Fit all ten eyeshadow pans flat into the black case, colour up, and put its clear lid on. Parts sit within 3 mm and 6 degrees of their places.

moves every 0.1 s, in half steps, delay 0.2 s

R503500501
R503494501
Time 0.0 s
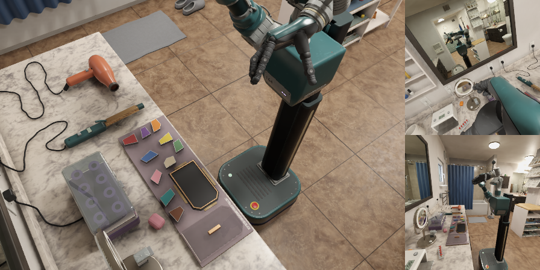C555 R541628376495554416400500506096t515488623i521606624m504606625r487607622l472604602e508619466

R503480501e500482500
R504462499e500464500
R504454499e500454500
R504460499e499458498
R503472501e497466499
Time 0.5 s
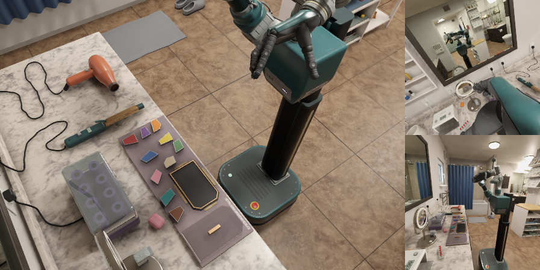C555 R541621376495554416400500506096t515488623i521606624m504606625r487607622l472604602e508613466

Re497484499
hold
hold
R504496499
hold
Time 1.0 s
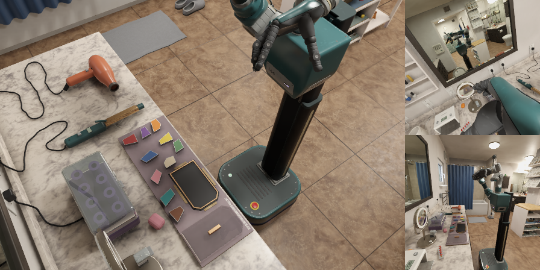C555 R541618376495554416400500506096t515488623i521606624m504606625r487607622l472604602e508609466

B500502500
R503500501 B502509501
B504522501
B507536502
B509548503
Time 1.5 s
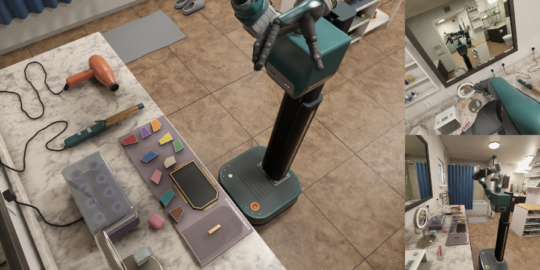C555 R542617374495554416400500506096t515488623i521606624m504606625r487607622l472604602e509609462

B510554504
B510556503
B510552502
B508544502
B506532502
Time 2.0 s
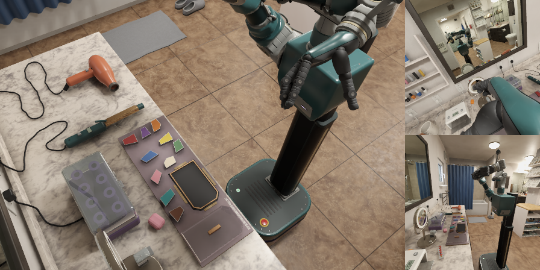C555 R553618349496554416400500505096t515488623i521606624m504606625r487607622l472604602e518609441

B503518501
hold
hold
hold
hold
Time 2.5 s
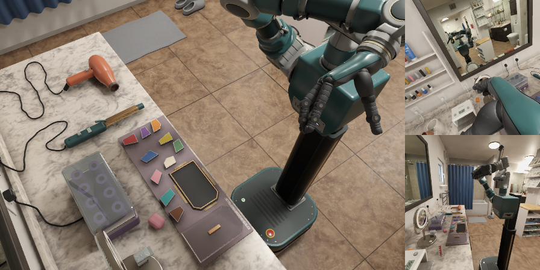C555 R558617338496554416400500505096t515488623i521606624m504606625r487607622l472604602e523609428

hold
hold
hold
hold
hold
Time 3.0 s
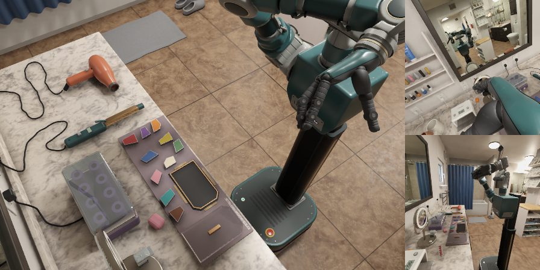C555 R557617339496554416400500505096t515488623i521606624m504606625r487607622l472604602e523609428

Rm500499500
Ri498500500m500488501r500494501l500499500
Ri496500500m500457488r500467498l502482507
Ri495500500m502442464r502438474l505451500
Rm502456455r502444453l507437474
Ri498500500m502480465r503469452l505456455
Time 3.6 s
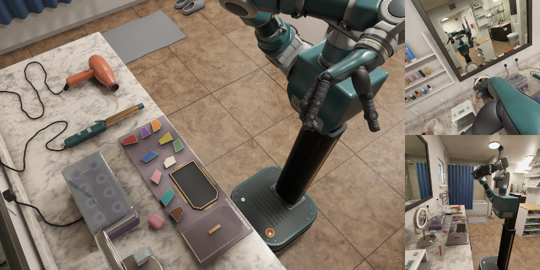C555 R557617339496554416400500505082t515488623i517606624m504564613r487571618l474583609e523609428

Rl503484459
Rm500498493
Rm500499495l501500496
R498502501t500505501i500495501r500501496l500500497
R490508507502502499500t500510501i500490501e500492522
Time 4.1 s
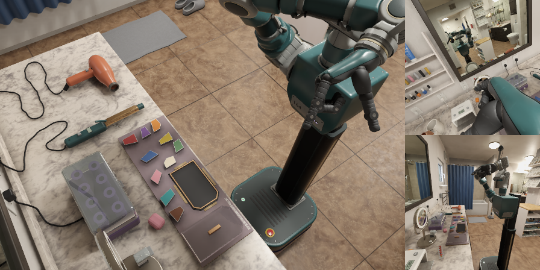C555 R557617339496554416400500505072t515488623i516605624m506544576r490539570l479539562e523609428

R472518516503506498500t500512501i500489501e499484546
R455530530505510497500t500511500i499487496e489486560
R435542540506512494500t500511494i499487488e471500557
R418554546507514493500t500512487i500492492e465506566
R410562549509516492500t500505493i500496492e458514563
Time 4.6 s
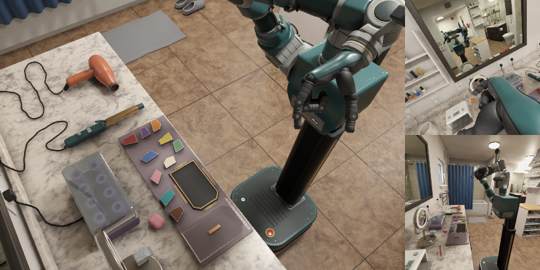C555 R550622343493556417400502510049t515502624i515589623m506543574r490540567l478539559e522607435

R411564554510518493500t499502495i500498496e453524557
R415566553510518493500t500502497i500498498
R418570554512518492500t500506496i501496499m500500498r500500498l501500499
R419572555512516492500t500501499i500499500m500501500r500500499l501500500
R419574555513516494500t500502501i500497499m500500499r500500499l501500499
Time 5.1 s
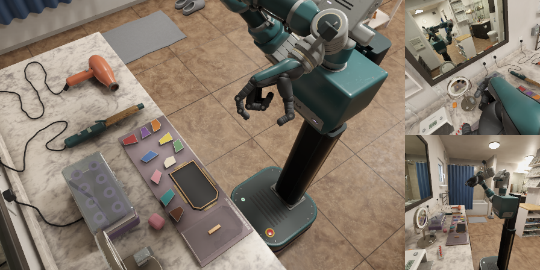C555 R526639357486562423403507524035t515512613i515581613m506543574r490540567l478539559e511611451

R422574556511518495500t500498498i500502499m500500501r500500501l500500501
R426574555511518495500t500499498i500502499e466542551
R429576559512516492500e468546554
R430578560512516492500e470550556
R431580562513516494500e473552554
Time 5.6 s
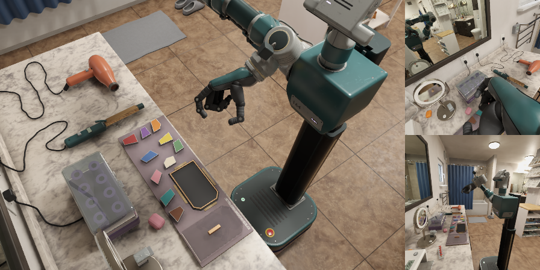C555 R505659372479571432408510539034t515513611i515580612m506543574r490540566l479539560e499623463

R433580563513516494500
R437580565514516493500
R440580566514516493500
R441582567514516493500
R444582568513516494500e495552551
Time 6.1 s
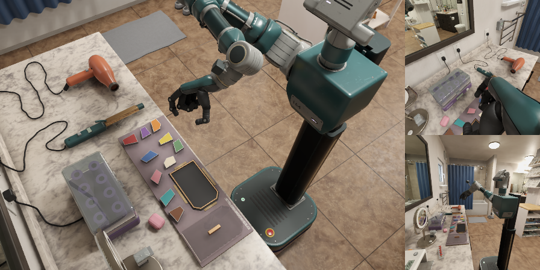C555 R487680389476579444415511552035t515512611i515581612m506543574r490540567l478539560e493636477

R445584569516516495500e498550552
R449582572516516495500e502550551
R450584573514516493500e505552552
R451582575514516493500
R454582576514516493500
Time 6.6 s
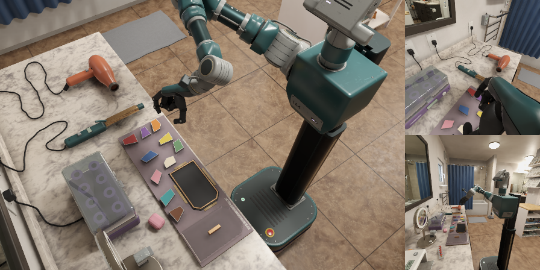C555 R470704410474588459425508566035t515512611i515581612m506543574r490540567l478539560e492653493

R457582576516516495500
R461578576517514493500
R466574575516514492500
R471572569513512494500
R476574559511510495500
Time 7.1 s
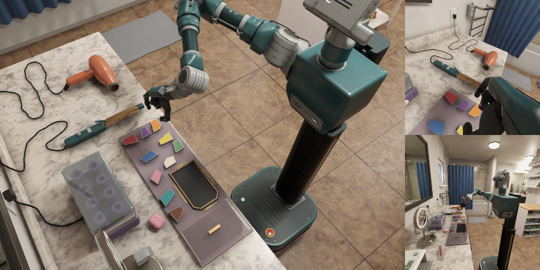C555 R460724428476593474433504575035t515512611i515581612m506543574r490540567l478539560e494662502

R481574544509508496500
R489570527506506498500
R495560515504504499500
R502540506e496522498
R503520501
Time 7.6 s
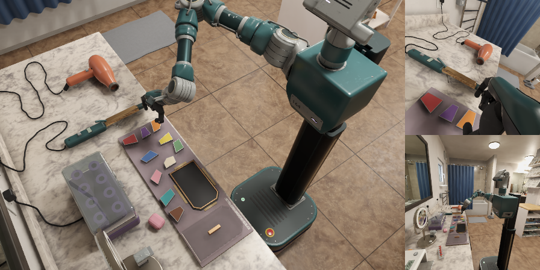C555 R454743441478596483439500579035t515512611i515581612m506543574r490540567l478539560e495669505

R504508499
hold
R502498499
R502498499
hold
hold
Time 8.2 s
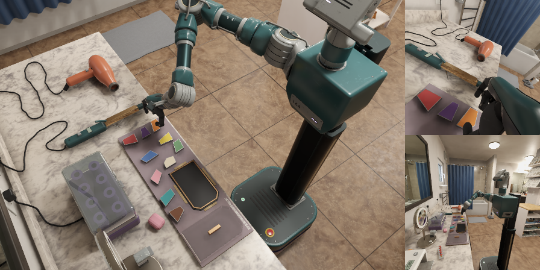C555 R454747442478596484440500580035t515512611i515581612m506543574r490540567l478539560e494672505

R504498499
R506496498
hold
R503498498
hold
R502500499
R504510499
R506524501
R508534502
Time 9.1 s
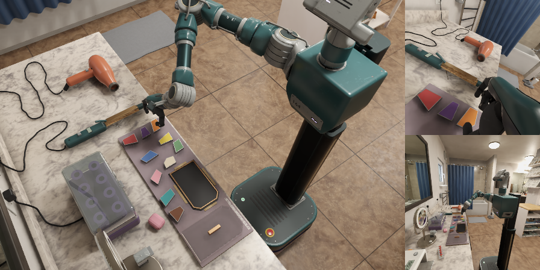C555 R454747441478596484440500580035t515512611i515581612m506543574r490540567l478539560e494672504

R508536502500498500500
R508536502
R507534503
R506528501
R504520499
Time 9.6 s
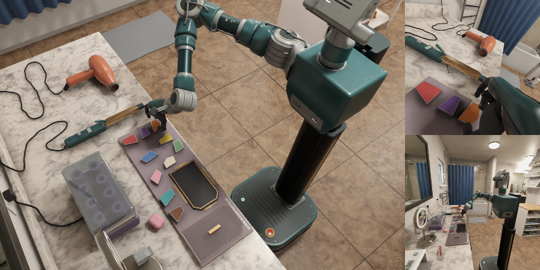C555 R456755442479596483439500579035t515512611i515581612m506543574r490540567l478539560e493675503

R502508499
R502502499
hold
Rt501502497i501498497
Rt501505496i501495496
hold
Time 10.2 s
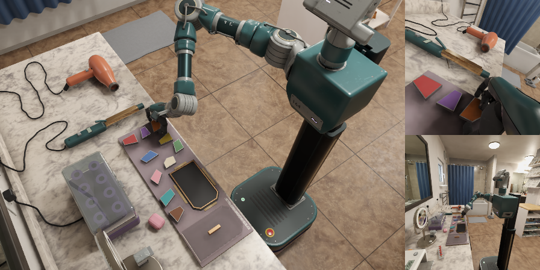C555 R456760442478596483439500579034t515513610i515580611m506543574r490540567l478539560e492676502

Rt500505498i500496499
Rt500501500i500499500r500500499
Rt500506499i501493498m500500498r500500497l501501498
Rt501512498i502488496m500500497
Rt501514497i502487496r500500497l501500497
